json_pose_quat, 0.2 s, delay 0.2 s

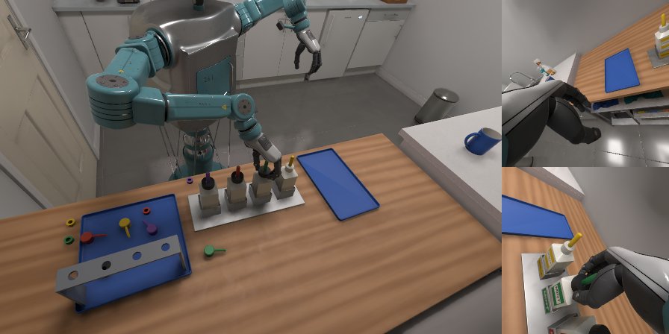R 524 -224 152, -1 0 -100, 100 3 -1, 28, tips 15 25 124, 25 68 125, 6 69 125. L 401 238 278, 0 0 -100, -100 1 0, 46, tips 15 -16 124, 23 -77 125, 6 -77 126. Base. Camera 719 -676 710, -32 59 -75, 82 57 10
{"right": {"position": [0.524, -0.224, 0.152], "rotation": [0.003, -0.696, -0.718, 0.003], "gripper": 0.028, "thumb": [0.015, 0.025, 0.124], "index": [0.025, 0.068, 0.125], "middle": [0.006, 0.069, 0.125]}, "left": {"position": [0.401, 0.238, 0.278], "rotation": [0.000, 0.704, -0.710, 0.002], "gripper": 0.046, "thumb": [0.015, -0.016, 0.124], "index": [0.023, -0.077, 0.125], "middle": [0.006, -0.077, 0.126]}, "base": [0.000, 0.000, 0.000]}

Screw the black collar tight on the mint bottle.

{"right": {"position": [0.525, -0.224, 0.154], "rotation": [0.002, -0.912, -0.409, 0.002], "gripper": 0.013, "thumb": [0.018, 0.056, 0.112], "index": [0.022, 0.052, 0.120], "middle": [0.006, 0.053, 0.119]}, "left": {"gripper": 0.045}}
